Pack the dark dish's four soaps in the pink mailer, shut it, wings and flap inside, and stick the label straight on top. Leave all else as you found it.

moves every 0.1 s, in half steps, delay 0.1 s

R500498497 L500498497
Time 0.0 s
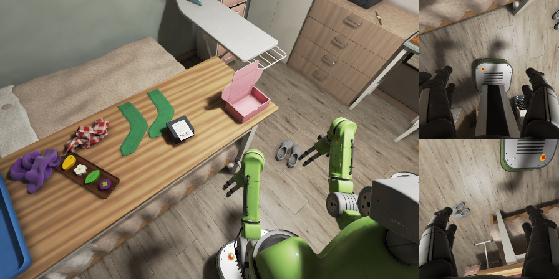C558 R647740378500600500408500462126t518426647i518574647m482574647r482426647e640703306 L549740337500600500592500538126t518574647i518426647m482426647r482574647e547705265

R500492497 L500494497
R501480498e500482500 L501480498e500482500
R501464498e500466500 L501464498e500466500
R500452497e500456500 L500452497e500454500
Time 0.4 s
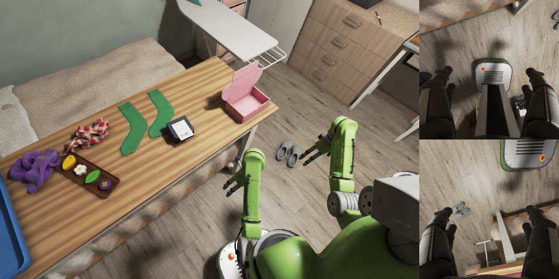C558 R647737378500600500408500461126t518426647i518574647m482574647r482426647e640701306 L549737337500600500592500538126t518574647i518426647m482426647r482574647e547703265

R500450497e500454500 L500450497e500452500
R500452497e500454500 L498452499e500454500
R498458499e500458500 L498458499e500458500
R498468499e500466497 L500468497e500468497
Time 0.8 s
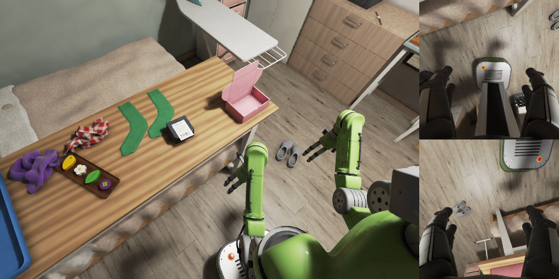C558 R647726378500600500408500462126t518426647i518574647m482574647r482426647e640691306 L549726337500600500592500538126t518574647i518426647m482426647r482574647e547693265

R501484498e500482497 Le500484497
hold
R500498497
hold
hold
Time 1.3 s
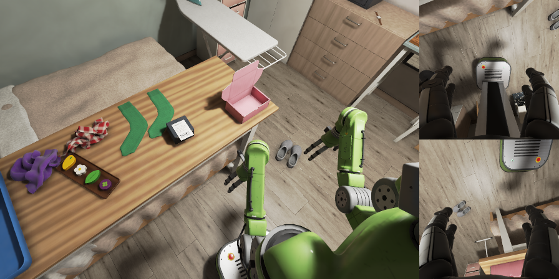C558 R647724378500600500408500462126t518426647i518574647m482574647r482426647e640687306 L549724337500600500592500538126t518574647i518426647m482426647r482574647e547688265

R484498501t500502500i500498500m500498500r500502500 L493498507500476500500t500498500i500502500m500502500r500498500
R468498507502500501500t500508500i500492500m500492500r500508500 L486498517500450497500t500492500i500508500m500508500r500492500
R455500512t500512500i500488500m500488500r500512500 L483498525500430497500t500488500i500512500m500512500r500488500
R445498515503500500500t500511500i500489500m500489500r500511500 L478498528500416497500t500489500i500511500m500511500r500489500
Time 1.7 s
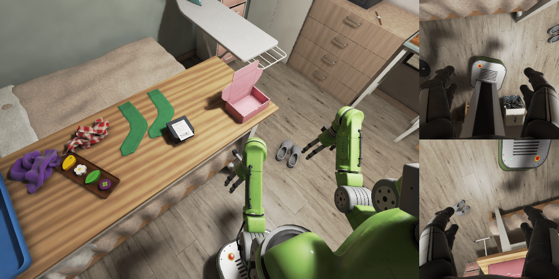C558 R642724380500600500408500462120t518432647i518568647m482568647r482432647e639687307 L547724339501600499580499560121t518568647i518432647m482432647r482568647e547689267

R438498515504500501500t500508499i500490499m500490499r500511499 L475500532500410497500t500492500i500511500m500511500r500489500
R433498516t500505500i500489500m500489500r500511500 L475498532500406497500t500494500i500511500m500511500r500489500
R429498514503500502500t500505500i500489500m500489500r500511500 L476498527500406497500t500495500i500511500m500511500r500489500
R429498511505500503500t500506500i500488500m500488500r500512500e484504516 L477498523501406498500t500495500i500511500m500511500r500489500e495502514
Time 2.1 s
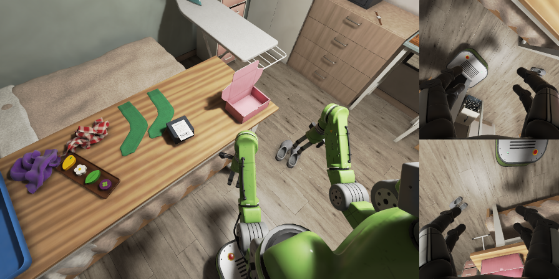C558 R628724384500600502408501462095t518443647i518554647m482554647r482447647e637689310 L542724347504600500523499597095t518557647i518446647m482446647r482554647e546689274

R427498503t500507500i500489500m500489500r500511500e484498509 L479498517501406498500t500493500i500511500m500511500r500489500e492498511
R427498496505500503500t500508500i500488500m500488500r500512500e483496503 L478498511502406497500t500492500i500511500m500511500r500489500e494498505
R427498486t500509500i500490500m500490500r500505500e485502497 L478500504502406497500t500491500i500511500m500511500r500489500e494498498
R431498476505500503500t500509500i500495500m500495500r500505500e486510492 L481498499502406497500t500491500i500505500m500505500r500495500e497500493
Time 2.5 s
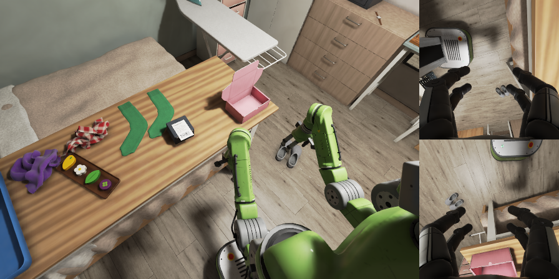C558 R614724385499600505408500462076t518450647i518542647m482542647r482459647e633689312 L538724351505600503462499593076t518550647i518458647m482458647r482542647e544688277

R434498469t500509500i500497500m500497500r500504500 L480498493503404500500t500491500i500504500m500504500r500496500
R437500461503498502500t500504500e491504481 L481498489503406500500t500491500e499512484
R441498462503500502500t500505500e494500481 L483500486504406498500t500495500e501504481
R447498461503500502500t500502499i500496499m500496499r500503499 L483500483504406498500t500498499i500504499m500504499r500496499e502504480
